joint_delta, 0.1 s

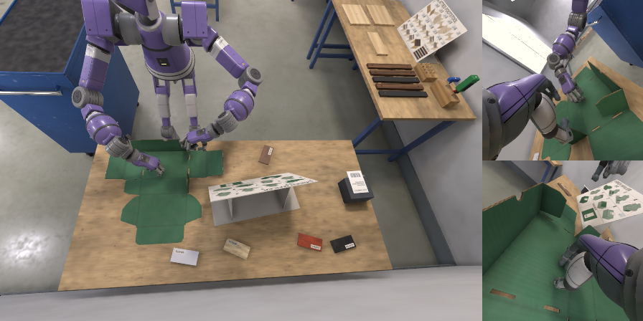R joints 73 27 -57 75 76 -60 -51, 553 -51 18, 11 -2 -99, 17 98 0, 27, tips 15 26 124, 21 69 125, 4 67 125, -12 68 122. L joints 72 52 -47 94 109 -58 -72, 529 146 164, 29 -29 -91, -1 95 -31, 26, tips 16 -18 107, 16 -75 107, 6 -44 74, -10 -40 66. Torso joints 445. Base. Camera 1019 259 1039, -44 10 -89, 8 99 8

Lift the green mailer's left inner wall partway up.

R491494497480502509481498t500503500i500502501m500500500 L493502505491507496484499t500500500i500501500m500499499r500500499 B500500500
